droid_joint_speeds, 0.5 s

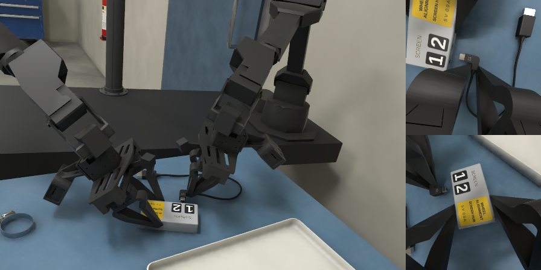R joints 47 36 83 38 28 125, 435 12 17, 19 62 -76, 96 -29 0, 49. L joints 44 32 80 15 63 111, 393 85 21, -9 -24 -97, -96 28 3, 8. Camera 848 -94 363, -84 34 -43, 31 94 14

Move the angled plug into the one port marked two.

[0.00, 0.00, 0.00, 0.00, 0.00, 0.00, 0.40, 0.02, 0.08, -0.12, -0.01, 0.04, 0.03, 1.00]
